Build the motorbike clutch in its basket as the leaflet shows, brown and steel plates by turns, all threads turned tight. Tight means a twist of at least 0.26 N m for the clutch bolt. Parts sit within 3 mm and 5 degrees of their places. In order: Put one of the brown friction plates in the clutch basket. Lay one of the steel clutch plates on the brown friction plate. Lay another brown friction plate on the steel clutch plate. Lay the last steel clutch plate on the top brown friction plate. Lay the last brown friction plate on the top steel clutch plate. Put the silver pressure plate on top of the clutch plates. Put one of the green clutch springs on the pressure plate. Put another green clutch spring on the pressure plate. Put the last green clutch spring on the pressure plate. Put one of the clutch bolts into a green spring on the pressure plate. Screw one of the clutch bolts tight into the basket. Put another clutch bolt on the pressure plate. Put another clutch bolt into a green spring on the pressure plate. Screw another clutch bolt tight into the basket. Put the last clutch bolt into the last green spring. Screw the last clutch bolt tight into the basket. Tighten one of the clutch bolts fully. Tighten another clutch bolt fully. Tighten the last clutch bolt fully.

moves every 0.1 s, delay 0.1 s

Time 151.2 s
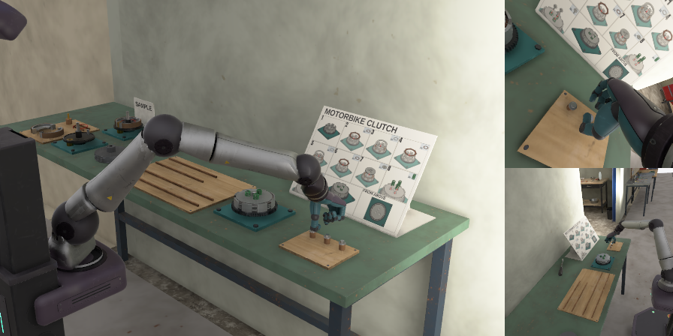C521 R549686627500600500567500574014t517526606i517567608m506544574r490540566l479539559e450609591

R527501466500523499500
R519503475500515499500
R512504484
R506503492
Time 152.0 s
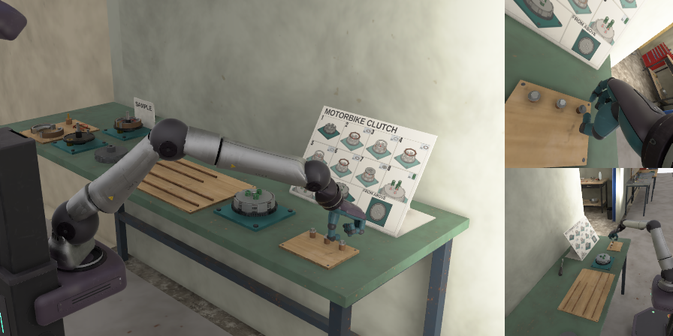C521 R560686613500600500586500551014t517526606i517567608m506544574r490540566l479539559e453612593

hold
R499503501500503500500
R499507501500505500500
R499512501500507500500
R499515500500507500500
R499514500
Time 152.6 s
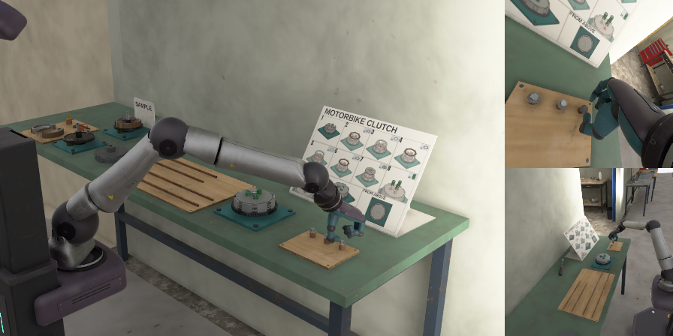C521 R560689614500600500589500546014t517526606i517567608m506544574r490540566l479539559e453611594

R499511500
R499507501
R499504500
hold
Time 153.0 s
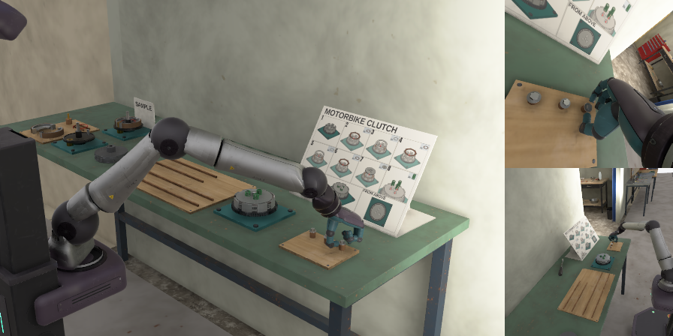C521 R560692614500600500590500543014t517526606i517567608m506544574r490540566l479539559e453612595

Rt501505500i501495500
hold
Ri500495500
Rt500502500i500495500
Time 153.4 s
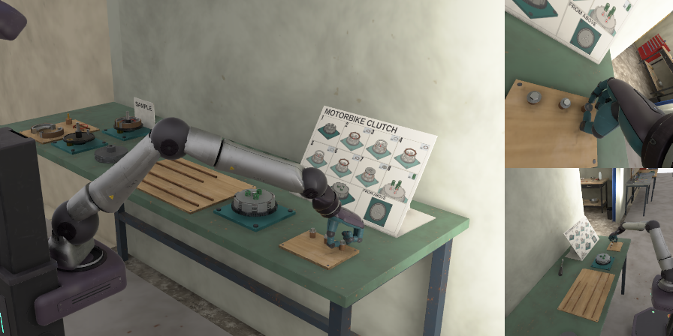C521 R560692614500600500590500543008t518530606i518563608m506544574r490540566l479539559e453612595

Rt499497500i500495500
Rt500498499i501499499r500500499
Rt500502498i500498498m500500498r500500497l500500498
Rt501505498i501496497m500500497
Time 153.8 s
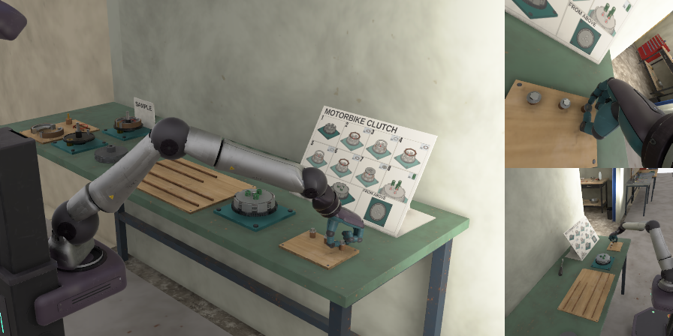C521 R560692614500600500590500543008t517529606i518561608m506543574r490540566l479539559e453612595

Rm500500497r500500497l501500497
Rt501504499i501495498m500500497r500500497
Rt500504499i501494498m500500497l501501498
Rm500500497r500500497l500500498
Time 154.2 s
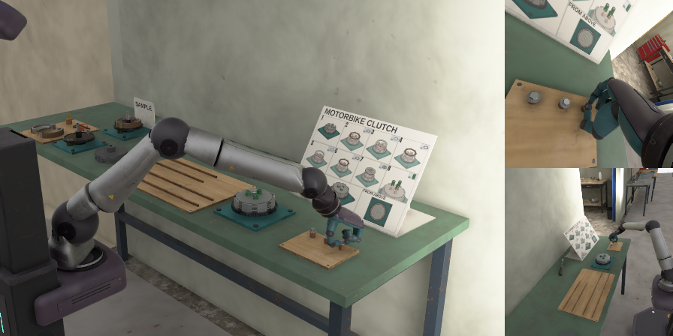C521 R560692614500600500590500543005t518532605i518560607m506544570r491540562l479539556e453612595

Rt500501500i500497500m500500497l500500498
R499503501i500497499m500500497r500501498l500500498
hold
R499502501
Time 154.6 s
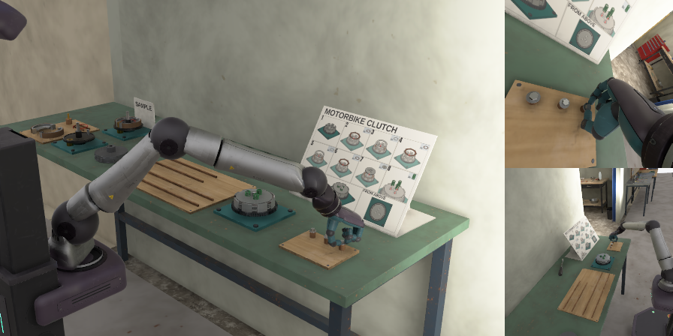C521 R560692613500600500590500543004t517532606i518559607m506544566r491541559l479540554e453612595

R499500501
R498494502
R497486503
R494476506
R488468512500499500500t501501499m500501501r499501500l500501500
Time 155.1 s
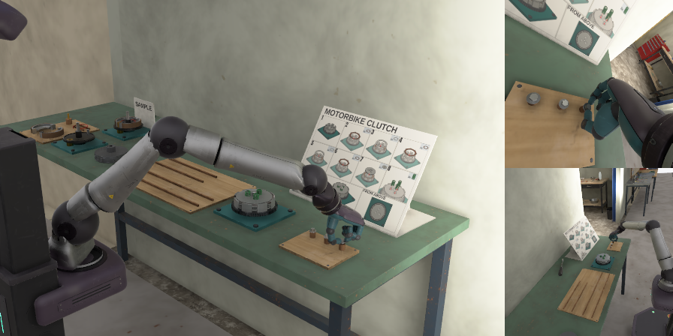C521 R560689614500600500590500543004t517532606i518560608m506544566r491541559l479540553e453611595

R479467520500497500500
R469470530499494500500
R459478539500490500500
R451486547500486500500
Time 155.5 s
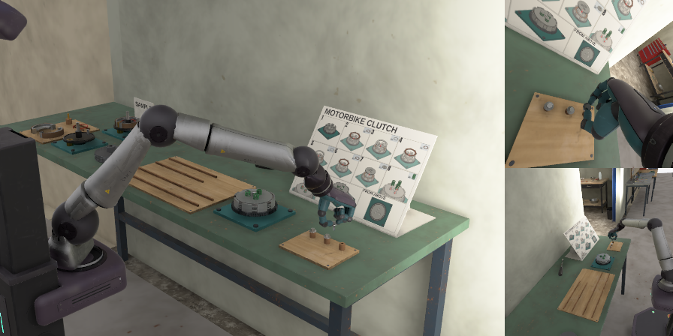C521 R553679621500600500589500547005t518532606i518560608m506544567r490542559l478541553e447605597

R446492551500484500500
R444494554500483500500
R443495555500483500500
R443496555500482500500
